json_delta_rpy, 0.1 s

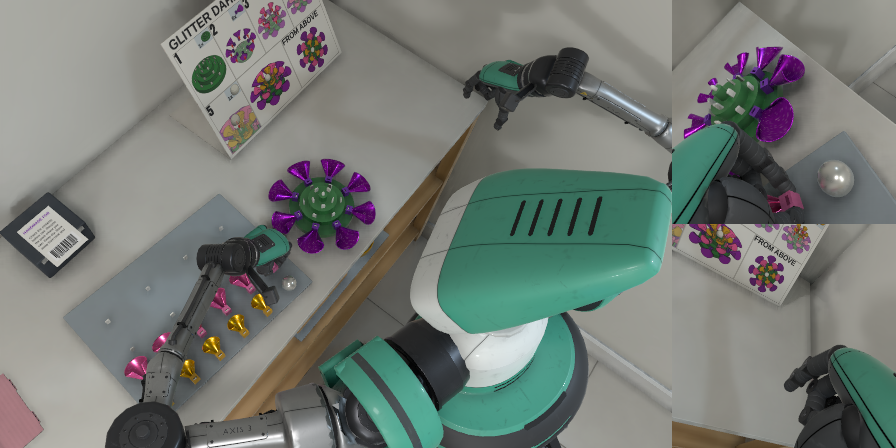R 388 -331 1032, -1 -1 -100, 100 -1 -1, 52, tips 15 1 125, 15 92 126, 6 43 74, -10 40 66, -22 39 59. L 412 152 828, 1 0 -100, -18 98 0, 2, tips 15 -34 124, 16 -58 125, 6 -44 69, -10 -40 61, -21 -40 55. Camera 27 384 1938, 31 -32 -89, -59 -80 8

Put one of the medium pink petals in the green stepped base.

{"left": {"position": {"x": 0.3, "y": 0.0, "z": 13.1}, "grip": 0.00, "middle": {"middle_x": 0.0, "middle_y": 0.0, "middle_z": -1.2}, "ring": {"ring_x": 0.0, "ring_y": 0.0, "ring_z": -1.1}, "little": {"little_x": -0.4, "little_y": 0.2, "little_z": -1.5}}}
